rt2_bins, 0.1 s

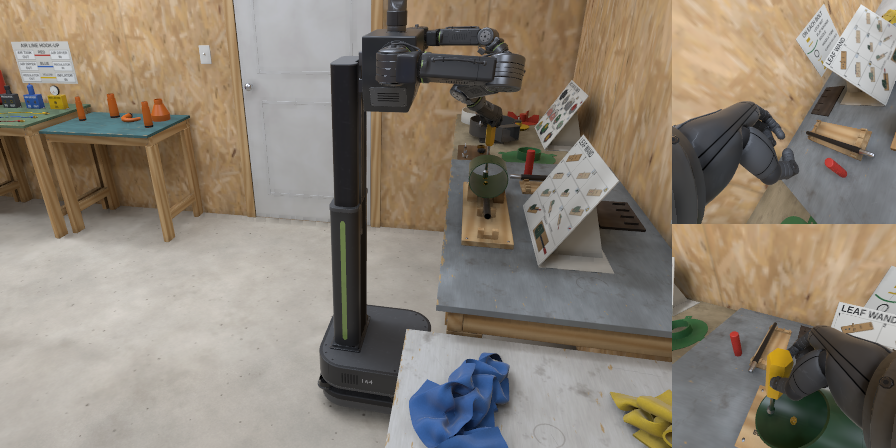R 379 126 1140, 4 52 -85, 100 -8 0, 12, tips 12 24 104, 12 59 105, 5 38 53, -9 36 47, -18 35 43. L 460 362 1251, 18 -11 -98, -85 49 -21, 8, tips 15 -25 90, 15 -54 92, 5 -36 62, -8 -34 55, -18 -33 50. Base. Camera 270 -1672 1595, -23 87 -43, 97 24 -3

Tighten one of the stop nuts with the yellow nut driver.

0 128 128 128 128 128 125 255 128 128 128 128 128 128 128 128 128 128 128 128 128 128 128 128 128 128 128 128 128 231 128 128 128 128 128 128 128 128 128 128 128 128 128 128 128 128 128 128
